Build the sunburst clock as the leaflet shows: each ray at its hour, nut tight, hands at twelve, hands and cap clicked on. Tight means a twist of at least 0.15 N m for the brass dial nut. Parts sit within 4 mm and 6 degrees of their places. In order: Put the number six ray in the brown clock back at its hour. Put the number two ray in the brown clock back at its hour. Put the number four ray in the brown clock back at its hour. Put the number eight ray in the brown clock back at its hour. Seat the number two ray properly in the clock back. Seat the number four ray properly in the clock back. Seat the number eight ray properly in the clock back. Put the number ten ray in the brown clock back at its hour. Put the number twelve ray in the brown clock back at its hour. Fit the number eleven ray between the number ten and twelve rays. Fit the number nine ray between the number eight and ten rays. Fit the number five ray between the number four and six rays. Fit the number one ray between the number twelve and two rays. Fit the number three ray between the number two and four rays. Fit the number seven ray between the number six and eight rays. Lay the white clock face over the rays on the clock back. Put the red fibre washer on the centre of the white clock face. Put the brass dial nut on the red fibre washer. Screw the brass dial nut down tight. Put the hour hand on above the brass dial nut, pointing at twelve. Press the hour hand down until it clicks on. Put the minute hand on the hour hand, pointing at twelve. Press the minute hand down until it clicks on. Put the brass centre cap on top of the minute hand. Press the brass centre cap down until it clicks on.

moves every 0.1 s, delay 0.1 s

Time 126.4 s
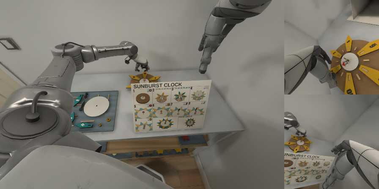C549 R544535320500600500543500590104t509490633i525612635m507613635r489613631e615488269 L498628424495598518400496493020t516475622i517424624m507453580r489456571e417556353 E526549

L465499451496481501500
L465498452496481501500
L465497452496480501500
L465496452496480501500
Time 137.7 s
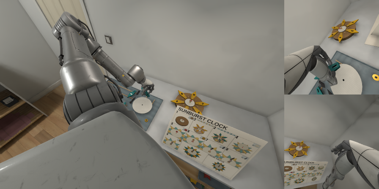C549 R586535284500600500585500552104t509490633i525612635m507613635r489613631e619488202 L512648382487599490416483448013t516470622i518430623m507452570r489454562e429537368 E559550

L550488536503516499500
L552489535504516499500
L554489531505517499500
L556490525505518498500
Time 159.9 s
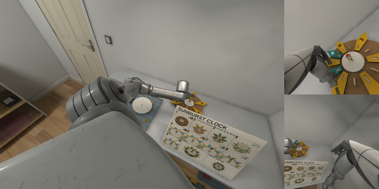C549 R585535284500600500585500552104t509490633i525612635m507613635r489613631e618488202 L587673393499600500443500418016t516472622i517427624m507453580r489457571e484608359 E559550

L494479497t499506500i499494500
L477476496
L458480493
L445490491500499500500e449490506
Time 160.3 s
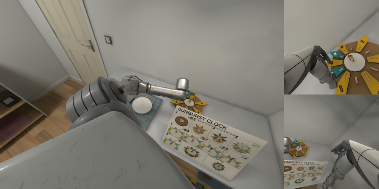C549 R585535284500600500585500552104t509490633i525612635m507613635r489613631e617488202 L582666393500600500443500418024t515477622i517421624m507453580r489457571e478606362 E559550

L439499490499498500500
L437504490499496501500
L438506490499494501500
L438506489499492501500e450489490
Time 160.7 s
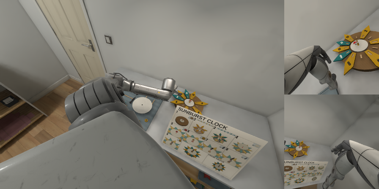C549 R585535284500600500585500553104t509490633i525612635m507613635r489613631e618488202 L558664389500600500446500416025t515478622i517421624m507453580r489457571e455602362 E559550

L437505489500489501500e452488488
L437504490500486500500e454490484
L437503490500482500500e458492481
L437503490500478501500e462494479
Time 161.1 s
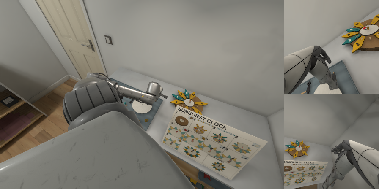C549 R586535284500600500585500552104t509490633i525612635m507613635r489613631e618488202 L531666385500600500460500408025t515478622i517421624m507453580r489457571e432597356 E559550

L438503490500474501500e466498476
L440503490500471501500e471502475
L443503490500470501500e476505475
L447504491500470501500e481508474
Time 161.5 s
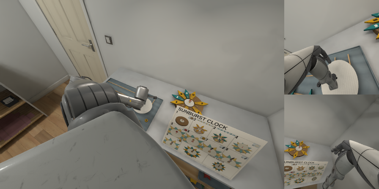C549 R586535284500600500585500552104t509490633i525612635m507613635r489613631e619488202 L504667381501600499496499400025t515478622i517421624m507453580r489457571e417595345 E559550

L451504492500469501500e485510474
L453505492500469501500e489512475
L454506492500469502500e491514475
L456507492500469502500e493515475
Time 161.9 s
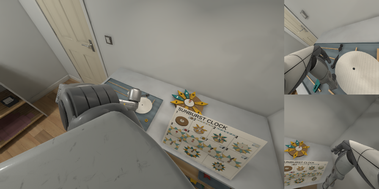C549 R586535284500600500585500552104t509490633i525612635m507613635r489613631e619488202 L483669378502600499540499408025t515478622i517421624m507453580r489457571e408599334 E559550

L458509492500470501500e495515475
L460512493500471501500e497515476
L464514493500474502500e500515479
L475515495500481502500e503513485
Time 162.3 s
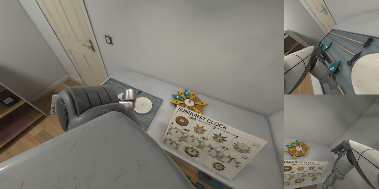C549 R586535284500600500585500552104t509490633i525612635m507613635r489613631e619488202 L465673375502600499576498435025t515478622i517421624m507453580r489457571e405604322 E559550

L485515496500489501500e504510491
L494510498500495501500
hold
hold
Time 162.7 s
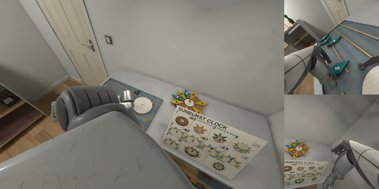C549 R586535284500600500585500552104t509490633i525612635m507613635r489613631e619488202 L458679374501600499587499451025t515478622i517421624m507453580r489457571e406608318 E559550

L499499498
L499500498
L499506499501500500500
L500512500
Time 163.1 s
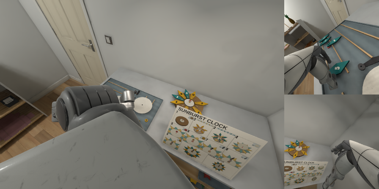C549 R586535284500600500585500552104t509490633i525612635m507613635r489613631e619488202 L457679374500600499587499451025t515478622i517421624m507453580r489457571e406608318 E559550

L500513500
L499511499501500500500
hold
hold
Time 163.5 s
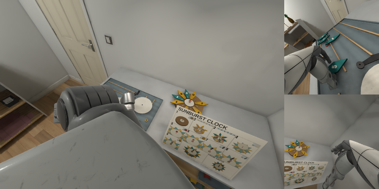C549 R586535284500600500585500552104t509490633i525612635m507613635r489613631e619488202 L457685374500600500587500451025t515478622i517421624m507453580r489457571e408610317 E559550

L500499498
hold
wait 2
Lt501496500i501504500
Lt501495500i501505500
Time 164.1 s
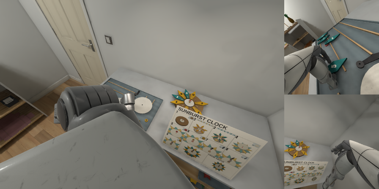C549 R586535284500600500585500552104t509490633i525612635m507613635r489613631e619488202 L457685374500600500587500451025t515478622i517421624m507453580r489457571e408611317 E559550

Lt501495500i501505500
Lt501496500i501505500
Lt500499500i500502499
Lt500497499i500504498m500500498r500500498
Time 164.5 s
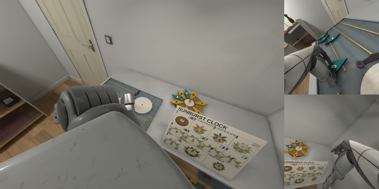C549 R586535284500600500585500552104t509490633i525612635m507613635r489613631e619488202 L457685374500600500587500451019t516474622i518425624m507453580r489457571e408611317 E559550

L500494499m500500496r500500497
L500484499500501500500t500495499i500505499r500500497e496493505
L505472498500507500500t500495499m500500497r500500497e491485509
L514462498501517500500t500495499m500500497r500500497e488478513
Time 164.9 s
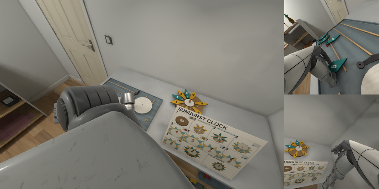C549 R586535284500600500585500552104t509490633i525612635m507613635r489613631e619488202 L457682374500600500587500450018t516474622i517426623m507453576r489456569e407609317 E559550

L521464497500524500500t500495499m500500497r500500497e488475516
L525473496500528499500t500495499i501505498m500500497r500499497e490473518
L526481495500531499500t500495499m500500497r500499497e492473519
L526486496500531499500t500495499m500499497e494474519
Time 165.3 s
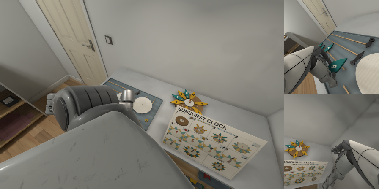C549 R586535284500600500585500552104t509490633i525612635m507613635r489613631e619488203 L466669374501600501566500425018t516474622i517426624m507453573r489456565e402599324 E559550

L527488496500531499500t500495499r500499498e496475518
L528490495500531499500e498475519
L528491495500531499500e499475519
L529492496500531498500e501476519
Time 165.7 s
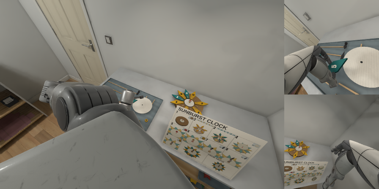C549 R586535284500600500585500552104t509490633i525612635m507613635r489613631e619488202 L478663372501600501525501403018t516474622i518427623m507452570r489455562e400588332 E559550

L529493496500531498500e503476519
L530493495500532498500e505476520
L532493495499532498500
L533494495499531499500
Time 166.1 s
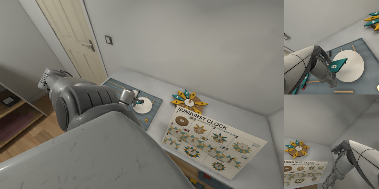C549 R586535284500600500585500552104t509490633i525612635m507613635r489613631e619488202 L491660371502600500479501402018t516474622i518427623m507452570r489455562e401578340 E559550

L535495496499531499500
L537495496499531498500e520483526
L539495495499531498500e525484528
L543495494499531498500
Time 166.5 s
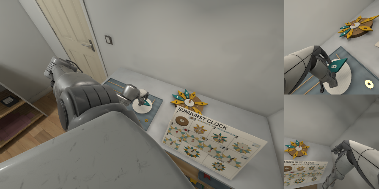C549 R586535284500600500585500552104t509490633i525612635m507613635r489613631e619488202 L506659369502600498437500422018t516474622i518427623m507452570r489455562e408571351 E559550

L548496494498531498500
L554497494498531499500
L559498494498529499500
L563499493498526499500
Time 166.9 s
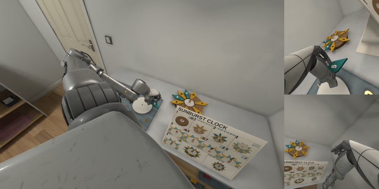C549 R586535284500600500585500552104t509490633i525612635m507613635r489613631e619488202 L527658366501600496409499459018t516474622i518427623m507452570r489455562e424568364 E559550

L565501493498521499500
L565503493499517499500
L564504492499514499500
L564505491499511499500
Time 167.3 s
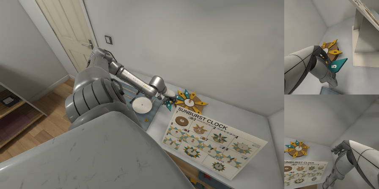C549 R586535284500600500585500552104t509490633i525612635m507613635r489613631e618488202 L554660364500600493400499491018t516474622i518427623m507452570r489455562e449573374 E559550

L563508492499508499500
L562511492499506499500
L559515492499504499500
L553520493500502500500e558516490
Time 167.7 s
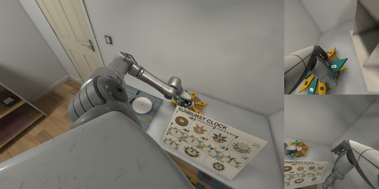C549 R585535284500600500585500552104t509490633i525612635m507613635r489613631e618488202 L581664361499600491400500505018t516474622i518427623m507452570r489455562e476579376 E559550

L540522494500501500500
L523520496
L508515498
hold
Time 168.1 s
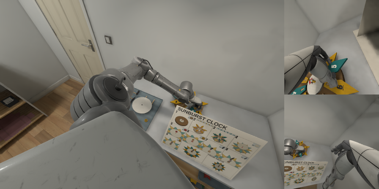C549 R585535284500600500585500552104t509490633i525612635m507613635r489613631e617488202 L599673359498599489400499508018t516474622i518427623m507452570r489455562e494585372 E559550

hold
L499499499
hold
hold
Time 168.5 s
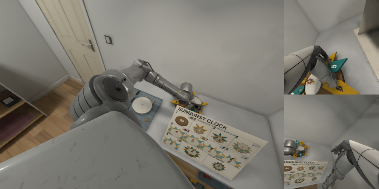C549 R585535284500600500585500553104t509490633i525612635m507613635r489613631e618488202 L600675359499599490400500508018t516474622i518427623m507452570r489455562e496587371 E559550

L500502499500499501500
L501505499500499502500
L501507499500499502500
L500507498
